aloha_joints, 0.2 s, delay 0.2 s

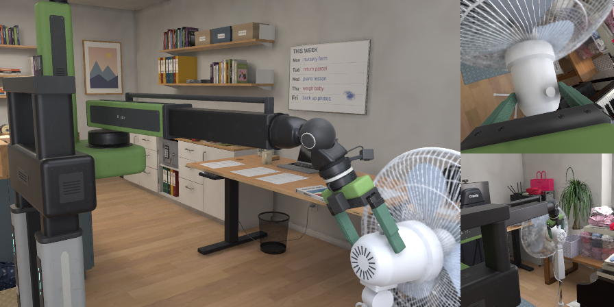R joints 83 335 14 -63 -78, 219 -958 1024, 27 -43 -86, -21 -90 38, 102. Torso joints 745. Camera -518 -1407 1347, 61 77 -16, 79 -62 1
[1.452, 0.335, 0.242, -1.099, -1.358, 0.92, 0.745]

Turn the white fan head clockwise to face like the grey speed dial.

[1.431, 0.326, 0.160, -1.061, -1.173, 0.78, 0.745]
